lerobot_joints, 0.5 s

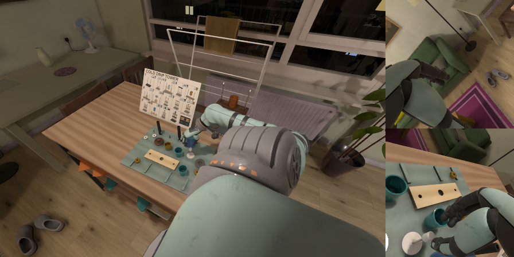R joints -31 50 20 105 101 -69 -29, 251 -485 109, 0 0 -100, 87 50 0, 26, tips 13 20 105, 20 58 106, 6 59 105. L joints 81 86 -47 106 118 -103 73, 461 318 527, 0 0 -100, -100 0 0, 81, tips 13 10 103, 18 -89 104, 3 -90 105. Torso joints 424. Base. Head -63 46. Camera 30 -72 698, 31 -62 -72, -89 -46 0
{"right_j1.pos": -30.9, "right_j2.pos": 50.0, "right_j3.pos": 20.5, "right_j4.pos": 105.2, "right_j5.pos": 100.7, "right_j6.pos": -68.5, "right_j7.pos": -29.5, "right_grip.pos": 32, "right_thumb_x.pos": 12.7, "right_thumb_y.pos": 20.3, "right_thumb_z.pos": 104.6, "right_index_x.pos": 20.0, "right_index_y.pos": 58.3, "right_index_z.pos": 105.6, "right_middle_x.pos": 5.6, "right_middle_y.pos": 58.7, "right_middle_z.pos": 105.0, "left_j1.pos": 81.2, "left_j2.pos": 86.1, "left_j3.pos": -46.7, "left_j4.pos": 106.0, "left_j5.pos": 118.4, "left_j6.pos": -103.0, "left_j7.pos": 73.2, "left_grip.pos": 100, "left_thumb_x.pos": 12.7, "left_thumb_y.pos": 10.3, "left_thumb_z.pos": 103.3, "left_index_x.pos": 17.8, "left_index_y.pos": -89.0, "left_index_z.pos": 104.3, "left_middle_x.pos": 3.4, "left_middle_y.pos": -89.5, "left_middle_z.pos": 105.2, "t1.pos": 424.1, "forward.pos": 0.0, "left.pos": 0.0, "turn_left.pos": 0.0, "pan.pos": -62.9, "tilt.pos": 45.8}

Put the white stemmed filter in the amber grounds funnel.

{"right_j1.pos": -30.0, "right_j2.pos": 48.6, "right_j3.pos": 19.2, "right_j4.pos": 103.4, "right_j5.pos": 99.7, "right_j6.pos": -67.8, "right_j7.pos": -31.5, "right_grip.pos": 32, "right_thumb_x.pos": 12.7, "right_thumb_y.pos": 20.4, "right_thumb_z.pos": 104.6, "right_index_x.pos": 20.0, "right_index_y.pos": 58.2, "right_index_z.pos": 105.6, "right_middle_x.pos": 5.6, "right_middle_y.pos": 58.9, "right_middle_z.pos": 104.8, "left_j1.pos": 81.3, "left_j2.pos": 86.1, "left_j3.pos": -46.7, "left_j4.pos": 106.0, "left_j5.pos": 118.4, "left_j6.pos": -103.0, "left_j7.pos": 73.2, "left_grip.pos": 100, "left_thumb_x.pos": 12.7, "left_thumb_y.pos": 10.3, "left_thumb_z.pos": 103.3, "left_index_x.pos": 17.8, "left_index_y.pos": -89.0, "left_index_z.pos": 104.3, "left_middle_x.pos": 3.4, "left_middle_y.pos": -89.5, "left_middle_z.pos": 105.2, "t1.pos": 424.1, "forward.pos": 0.0, "left.pos": -0.1, "turn_left.pos": 0.0, "pan.pos": -62.8, "tilt.pos": 45.8}
